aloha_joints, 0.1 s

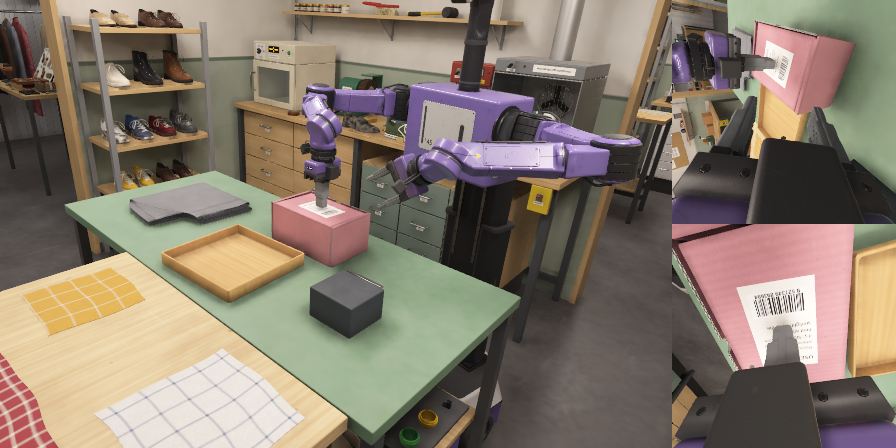R joints 93 28 86 91 -54 -105 -4, 520 -70 133, 0 0 -100, 98 18 1, 0. L joints 102 69 76 116 -32 -51 -130, 484 121 221, 15 -81 -57, -11 56 -82, 60. Torso joints 778. Base. Camera 1216 920 607, -55 -73 -41, -81 59 5
[1.787, 1.208, 1.321, 2.016, -0.564, -0.891, -2.268, 0.64, 1.630, 0.482, 1.493, 1.585, -0.946, -1.834, -0.078, 0.00, 0.778, 0.000, 0.000, 0.000]

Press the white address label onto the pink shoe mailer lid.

[1.786, 1.207, 1.321, 2.014, -0.561, -0.893, -2.271, 0.64, 1.637, 0.397, 1.474, 1.547, -0.945, -1.811, -0.045, 0.00, 0.778, 0.000, 0.000, 0.000]
